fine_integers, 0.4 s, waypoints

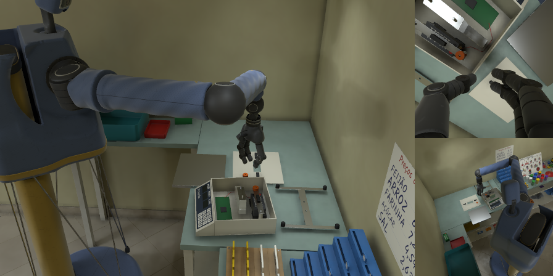R 707 -398 155, 1 0 -100, -15 99 0, 29, tips 0 -26 177, 15 25 178, -15 25 178. Base. Camera -79 -1553 1048, 39 78 -49, 89 -45 -1
70676,-39765,15524,-2362,31176,49,2869,0,-2640,17684,1517,2478,17845,-1517,2478,17804,0,0,0

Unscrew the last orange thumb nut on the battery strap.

68628,-45352,15516,8552,30146,73,2837,0,-2651,17682,1517,2467,17851,-1517,2426,17795,5,4,3
